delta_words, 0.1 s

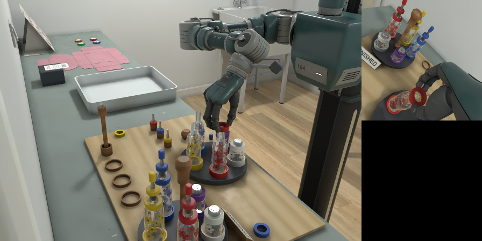R 114 427 788, 0 100 0, -81 0 -58, 32, tips 15 21 124, 24 68 125, 6 67 125, -10 43 56, -22 42 51. Base. Camera 621, 0 47 88, 100 0 0

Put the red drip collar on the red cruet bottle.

R down 1 near 1 tipaway 0 close 15t501515496i499492498m500492498r500500500l500500500
